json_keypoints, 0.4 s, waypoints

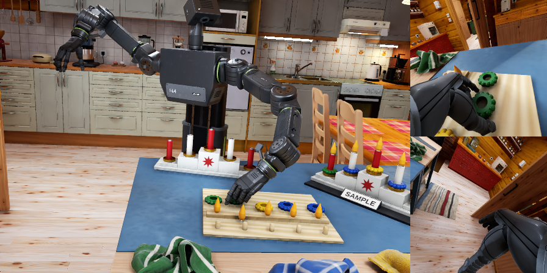R 493 -282 337, 0 0 -100, 100 0 0, 81, tips 13 -10 103, 18 89 104, 3 90 105, -11 90 102, -24 88 86. L 565 419 20, -16 -37 -91, -92 39 0, 42, tips 13 -2 105, 13 -77 106, 5 -36 62, -8 -34 55, -18 -32 50. Base. Camera 1519 724 480, -88 -39 -26, -42 91 7
{"right": {"points": [493.5, -282.0, 456.6, 443.0, -282.0, 336.7, 543.6, -282.0, 336.5], "thumb": [12.5, -10.3, 103.3], "index": [17.8, 89.0, 104.3], "middle": [3.3, 89.6, 105.3], "ring": [-10.6, 89.9, 102.2], "little": [-23.7, 87.8, 85.8]}, "left": {"points": [583.9, 463.9, 130.0, 536.3, 431.0, 20.3, 593.9, 406.9, 20.3], "thumb": [12.9, -1.7, 104.5], "index": [12.7, -76.9, 105.8], "middle": [4.7, -36.5, 62.2], "ring": [-8.2, -34.0, 55.4], "little": [-18.3, -32.4, 49.9]}, "base": [0.0, 0.0, 0.000]}

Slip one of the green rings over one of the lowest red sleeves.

{"left": {"points": [584.7, 463.9, 128.5, 544.5, 427.8, 19.0, 585.6, 410.1, 18.9], "thumb": [13.1, -14.5, 104.5], "index": [13.2, -65.2, 105.7], "middle": [5.7, -36.5, 59.2], "ring": [-8.2, -34.0, 52.4], "little": [-17.8, -33.1, 48.3]}, "base": [-0.1, 0.3, -0.001]}
